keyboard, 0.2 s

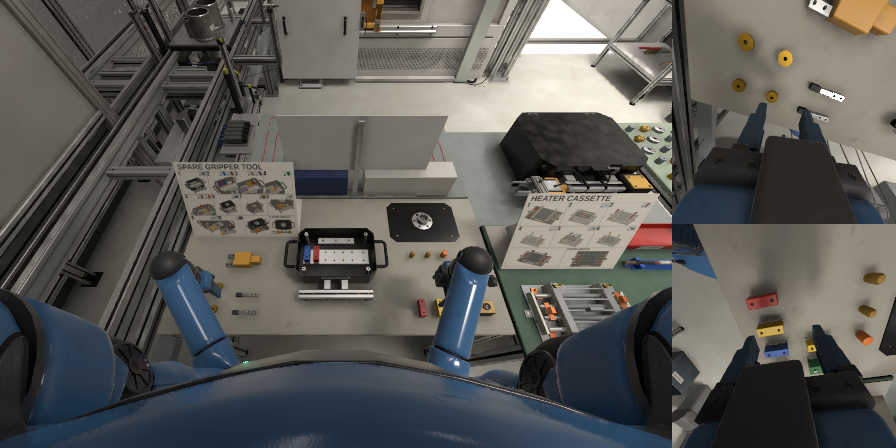R 330 792 249, -1 100 0, 0 0 100, 78. L -399 795 237, 0 100 0, 98 0 18, 48. Base. Head 0 58. Camera 906, 0 85 53, 100 0 0

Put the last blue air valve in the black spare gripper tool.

R> d40 f11 s16
